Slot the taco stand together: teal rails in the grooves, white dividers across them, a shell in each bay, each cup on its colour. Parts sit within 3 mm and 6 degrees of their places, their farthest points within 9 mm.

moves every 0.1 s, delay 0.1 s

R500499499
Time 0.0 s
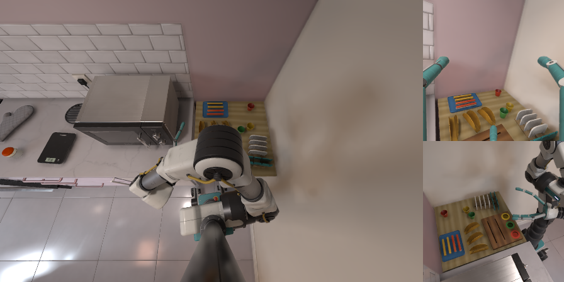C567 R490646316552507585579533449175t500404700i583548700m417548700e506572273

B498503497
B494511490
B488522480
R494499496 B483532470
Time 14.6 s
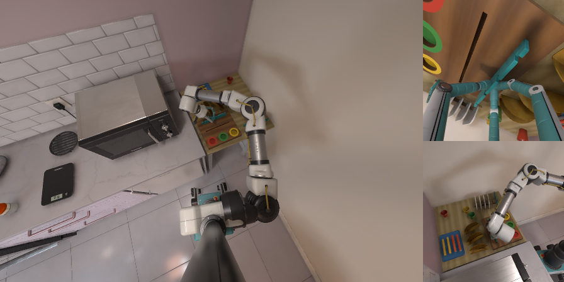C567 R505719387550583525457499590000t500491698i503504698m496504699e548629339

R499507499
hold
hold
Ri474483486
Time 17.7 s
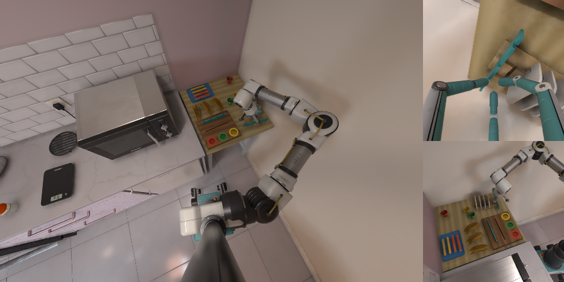C567 R580712382551585515473500596021t500483699i514509699m486509699e608625317

R499504499500500499500
hold
hold
hold
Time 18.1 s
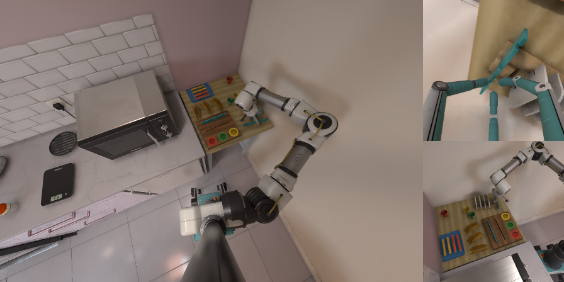C567 R581714382552584514474500596021t500483699i514509699m486509699e608626317

R500505499
R500512500
R500516500
R499516499
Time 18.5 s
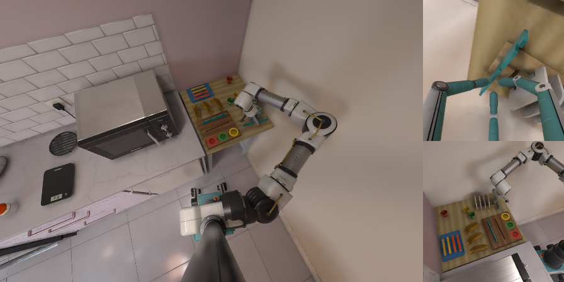C567 R581716382552584514474500596021t500483699i514509699m486509699e608627317

R499513499
R499510498
R499506499
hold
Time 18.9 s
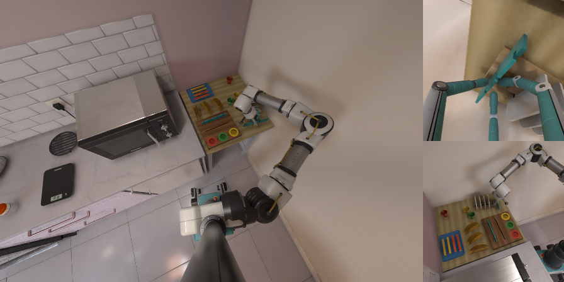C567 R581722383552584514474500596021t500483699i514509699m486509699e608629318

hold
hold
R500499498t500502500i499499500m502499500
R500500498t500504500i497498500m504497500
Rt500504500
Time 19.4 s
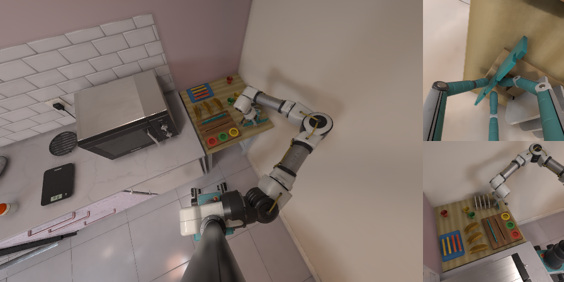C567 R582723382552584514474500596018t500484699i513508699m487508699e608629319

R499500499t500504500i497498500m504497500
Rt500504500i497498500m504498500
Rt500504500m504498500
Rt500499500i497498500m499500500
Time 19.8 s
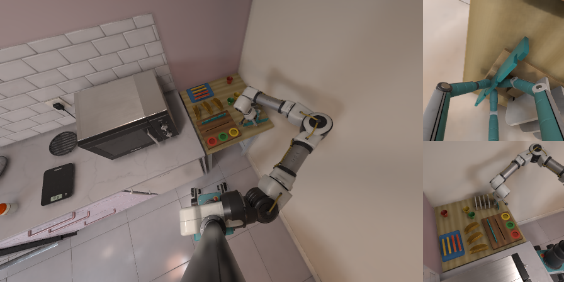C567 R582723382552584514474500596009t500489700i510506699m492505700e608630319

R499497499i497498501
R499491499t500505498i497498499m505496498e501496498
R498484499t500515495i486492493m517490493e501493497
R493478498t500523491i476485487m527484487e500491497
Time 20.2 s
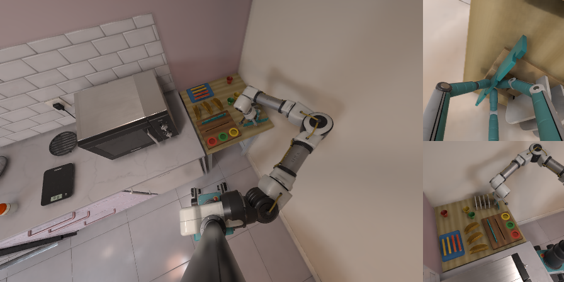C567 R581722383552584514474500596005t500489699i506505699m494505699e608629318

R486477496500499500500t500525489i474483485m526482485e497491499
R470481495500498500500i475484486e487492507
R454486493500497500500m526482485e477492514
R441491492501497500500e467492520
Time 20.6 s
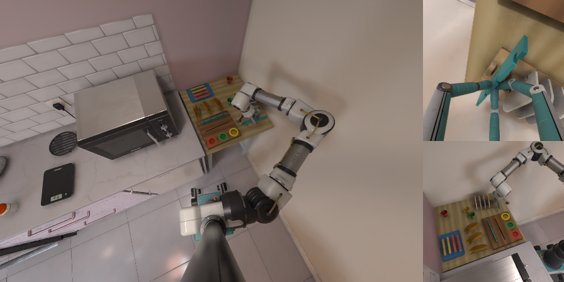C567 R575715382551585515472500596001t500491698i504504698m497504698e606625319

R436493490501496500500e462492521
R434495489501496500500
R434495489500496501500
R435495490500496501500
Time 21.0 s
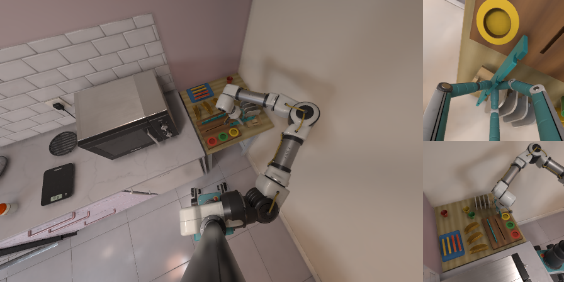C567 R552713379551584519467499595001t500491698i505504698m497504698e592622326

R435494490500496501500
R435495490501496500500
R435495490501496500500
R441497491501496500500e454499510
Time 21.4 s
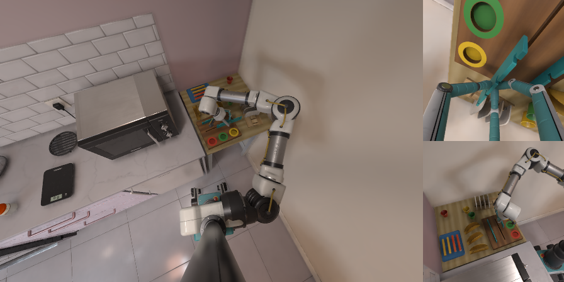C567 R529711375549584521463498593001t500491698i505504698m497504698e575621333

R450501491500496501500e460500507
R466506494e473503505
R481510496e484509505
R493508498
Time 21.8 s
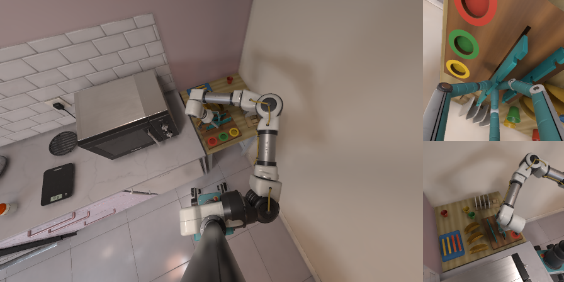C567 R513713373548584523459498591001t500491698i505504698m497504698e561621336

hold
R499500499
hold
hold
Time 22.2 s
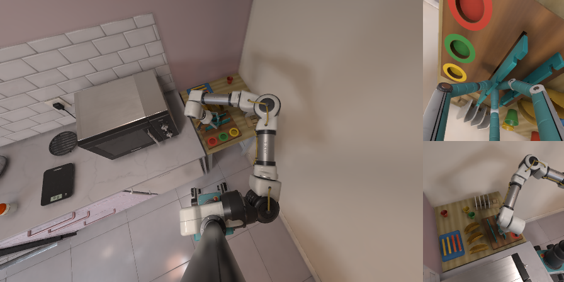C567 R512714373548585523459498591001t500491698i505504698m497504698e559622336

hold
R500501498502500498500
R500503497504501496500
R500504497
R499504498
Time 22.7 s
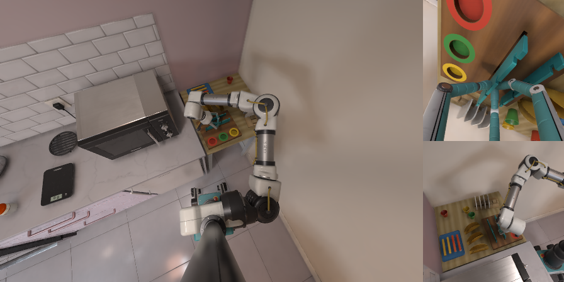C567 R512715373549583525459497591001t500491698i505504698m497504698e558623336

R500505499
R500506499
R499506499
R498505498
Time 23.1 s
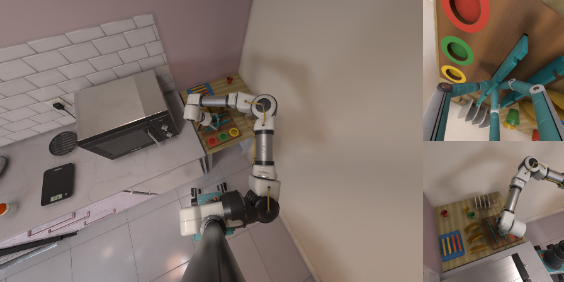C567 R513717373551582526460496591001t500491698i505504698m497504698e556624337

R498506498500500501500t500523491
R499507499499500501500m526482485
R500509499499500502500
R500509500
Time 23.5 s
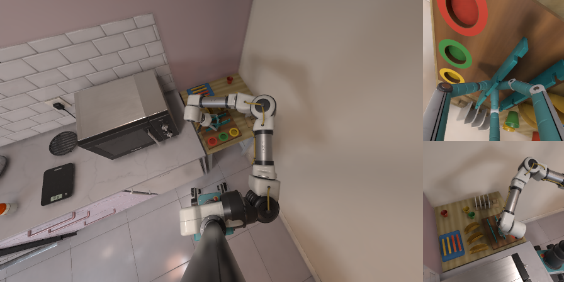C567 R512719373550583526460496591001t500492698i504504698m497505698e556625338

R500508499
R499507499
hold
R499504499499500501500
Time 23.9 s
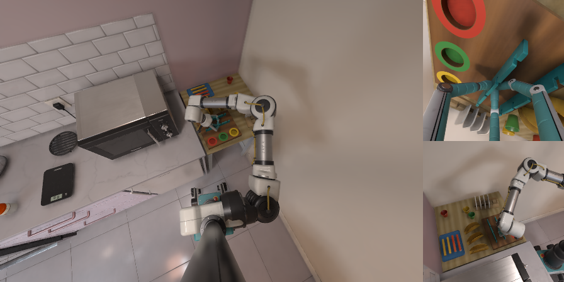C567 R512721373549583525460496592000t500492698i504504697m497505698e557626338

hold
hold
hold
R499500499t500512496i487491494m514491494
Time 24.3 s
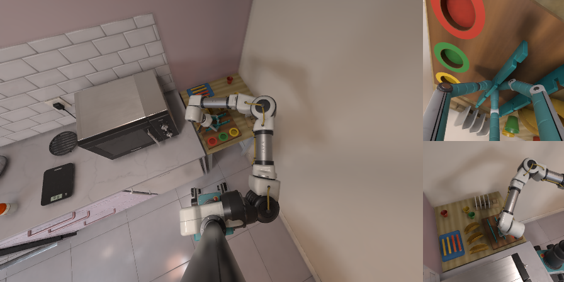C567 R512722373549584524460497592001t500491698i504504697m497505698e557627338

R499499499t500501500i500500501m501500500
Rt500499500i501500500m499500500
R500497499t500499499i501500499m499500499
R500491499t500499499i501500499m499500499
R501483499t500498500i501501500m498501500
